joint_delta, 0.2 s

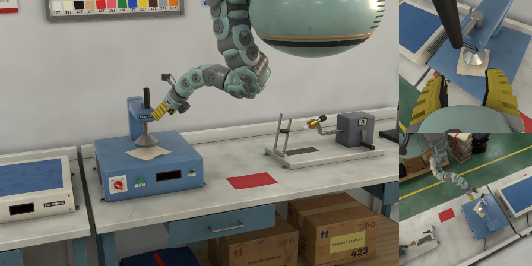R joints 28 -6 21 33 -145 21 6, 560 -119 1112, 70 -10 -71, -11 -99 3, 61. Torso joints 904. Camera -294 1224 1520, 45 -85 -29, -89 -46 -3

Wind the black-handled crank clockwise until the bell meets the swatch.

R491499499497495496500499 T524
